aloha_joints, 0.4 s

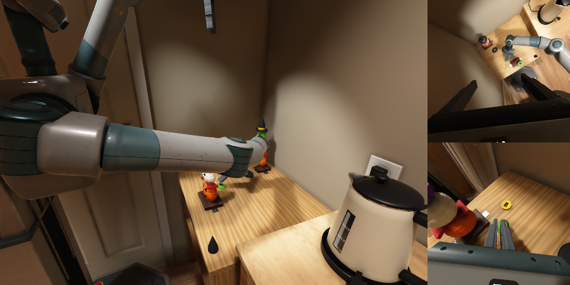R joints 73 4 -93 48 -60 84 -80, 594 75 49, -53 38 -75, 79 54 -29, 9. L joints 152 -16 147 48 33 109 139, 612 181 713, 6 -3 -100, -48 -88 0, 128. Torso joints 713. Base. Camera 253 -659 577, 36 85 -38, 92 -40 -3
[2.650, -0.282, 2.558, 0.839, 0.575, 1.895, 2.434, 1.00, 1.268, 0.063, -1.622, 0.836, -1.047, 1.474, -1.389, 0.07, 0.713, 0.000, 0.000, 0.000]

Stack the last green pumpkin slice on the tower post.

[2.650, -0.282, 2.558, 0.839, 0.575, 1.895, 2.434, 1.00, 1.243, 0.049, -1.627, 0.821, -1.062, 1.450, -1.402, 0.07, 0.713, 0.000, 0.000, 0.000]
